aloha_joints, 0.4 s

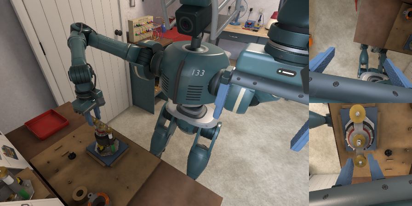R joints 129 58 -125 122 -74 79 136, 377 -248 174, 0 0 -100, 99 17 0, 32. L joints 156 42 -123 89 -45 109 -140, 380 258 448, 0 0 -100, 0 -100 0, 110. Torso joints 375. Base. Camera 635 229 640, -65 -45 -61, -58 82 1
[2.728, 0.740, -2.138, 1.545, -0.787, 1.899, -2.447, 1.00, 2.246, 1.012, -2.182, 2.124, -1.283, 1.383, 2.381, 0.30, 0.375, 0.000, 0.000, 0.000]

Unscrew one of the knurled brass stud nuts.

[2.727, 0.742, -2.139, 1.550, -0.789, 1.895, -2.446, 1.00, 2.273, 1.001, -2.222, 2.125, -1.276, 1.359, 2.690, 0.12, 0.377, 0.000, 0.000, 0.000]
